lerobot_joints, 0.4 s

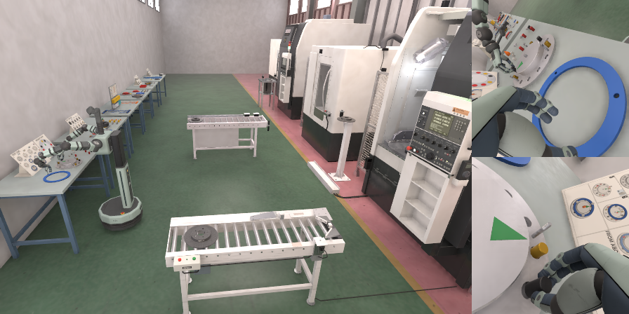R joints 105 24 47 75 19 -16 -75, 614 -102 893, 0 0 -100, 64 77 0, 12, tips 12 27 104, 20 53 105, 5 51 105, -8 35 47. L joints 123 46 19 62 26 -75 -138, 503 406 967, -1 -1 -100, 0 100 -1, 41, tips 13 -12 104, 20 -66 105, 5 -67 105, -8 -34 56. Torso joints 737. Base. Camera -1120 3157 2307, -12 -91 -41, -99 12 1
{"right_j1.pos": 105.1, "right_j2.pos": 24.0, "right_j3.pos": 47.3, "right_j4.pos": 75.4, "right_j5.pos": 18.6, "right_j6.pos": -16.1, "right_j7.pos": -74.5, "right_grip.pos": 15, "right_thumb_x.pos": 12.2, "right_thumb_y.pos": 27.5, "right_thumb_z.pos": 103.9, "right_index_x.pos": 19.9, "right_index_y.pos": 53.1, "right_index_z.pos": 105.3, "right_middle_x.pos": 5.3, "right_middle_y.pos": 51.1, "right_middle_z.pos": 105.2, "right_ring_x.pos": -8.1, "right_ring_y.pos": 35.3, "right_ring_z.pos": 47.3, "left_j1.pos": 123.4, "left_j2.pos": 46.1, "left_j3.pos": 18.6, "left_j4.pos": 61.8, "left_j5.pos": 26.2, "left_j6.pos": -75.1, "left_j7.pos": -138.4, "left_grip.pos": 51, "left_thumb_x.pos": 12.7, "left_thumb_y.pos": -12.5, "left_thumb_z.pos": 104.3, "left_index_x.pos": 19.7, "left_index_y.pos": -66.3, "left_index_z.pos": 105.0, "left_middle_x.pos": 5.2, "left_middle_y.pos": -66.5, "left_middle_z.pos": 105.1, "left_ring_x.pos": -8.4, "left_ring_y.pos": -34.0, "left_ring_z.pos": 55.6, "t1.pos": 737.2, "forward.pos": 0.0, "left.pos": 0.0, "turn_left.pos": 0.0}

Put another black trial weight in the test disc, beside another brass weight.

{"right_j1.pos": 103.4, "right_j2.pos": 23.6, "right_j3.pos": 46.9, "right_j4.pos": 74.2, "right_j5.pos": 17.4, "right_j6.pos": -15.8, "right_j7.pos": -74.9, "right_grip.pos": 0, "right_thumb_x.pos": 13.6, "right_thumb_y.pos": 44.9, "right_thumb_z.pos": 97.9, "right_index_x.pos": 18.2, "right_index_y.pos": 43.1, "right_index_z.pos": 102.1, "right_middle_x.pos": 5.0, "right_middle_y.pos": 43.0, "right_middle_z.pos": 101.7, "right_ring_x.pos": -8.0, "right_ring_y.pos": 35.4, "right_ring_z.pos": 47.2, "left_j1.pos": 123.4, "left_j2.pos": 46.1, "left_j3.pos": 18.6, "left_j4.pos": 61.8, "left_j5.pos": 26.2, "left_j6.pos": -75.1, "left_j7.pos": -138.4, "left_grip.pos": 52, "left_thumb_x.pos": 12.8, "left_thumb_y.pos": -12.0, "left_thumb_z.pos": 104.1, "left_index_x.pos": 19.7, "left_index_y.pos": -66.4, "left_index_z.pos": 105.0, "left_middle_x.pos": 5.2, "left_middle_y.pos": -66.5, "left_middle_z.pos": 105.1, "left_ring_x.pos": -8.4, "left_ring_y.pos": -34.3, "left_ring_z.pos": 55.3, "t1.pos": 737.2, "forward.pos": -0.1, "left.pos": -0.1, "turn_left.pos": 0.0}
